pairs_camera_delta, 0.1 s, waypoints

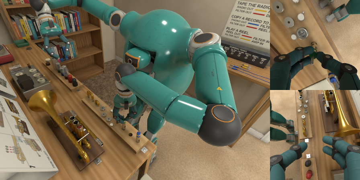R -353 -171 692, 32 93 20, -76 38 -53, 30, tips 0 -24 146, 12 23 147, -12 23 147. L -46 125 636, -6 77 64, 98 -7 18, 4, tips 0 10 145, 12 -10 146, -12 -12 146. Base. Camera 1397, 6 -77 -63

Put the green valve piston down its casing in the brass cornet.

R: position x=+0 y=+0 z=+0 rotation rx=-0.5 ry=-0.1 rz=+0.1 grip=+1 thumb thumb_x=+0 thumb_y=+0 thumb_z=+0 index index_x=+0 index_y=+0 index_z=+0 middle middle_x=+0 middle_y=+0 middle_z=+0 | L: position x=-4 y=-28 z=-25 grip=-4 thumb thumb_x=+0 thumb_y=-9 thumb_z=-4 index index_x=+0 index_y=+7 index_z=-3 middle middle_x=+0 middle_y=+8 middle_z=-3 | base forward=+0 left=+0 turn_left=+0.0
